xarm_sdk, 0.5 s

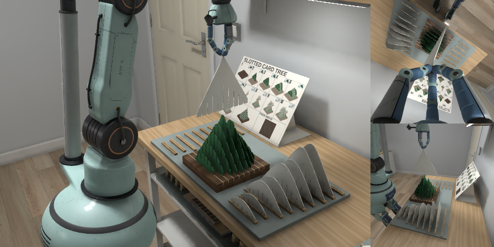R 399 60 457, 0 -4 -100, 0 100 -4, 0, tips 0 -9 147, 6 4 146, -7 4 146. Base. Camera -313 -957 797, 43 79 -43, 86 -50 -5
arm.set_servo_cartesian([398.7, 60.0, 456.9, -177.8, 0.0, -179.8])
arm.set_gripper_position(0)
arm.move_thumb(0.0, -9.1, 146.5)
arm.move_index(5.6, 4.2, 145.9)
arm.move_middle(-6.5, 4.4, 145.7)
base.move(0.0, 0.0, 0.0)

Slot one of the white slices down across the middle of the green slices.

arm.set_servo_cartesian([395.5, 56.8, 444.7, -177.9, -0.1, -180.4])
arm.move_thumb(0.0, -0.2, 141.4)
arm.move_index(-4.4, -2.8, 139.0)
arm.move_middle(3.3, -1.7, 139.6)
base.move(-0.1, 0.2, 0.0)
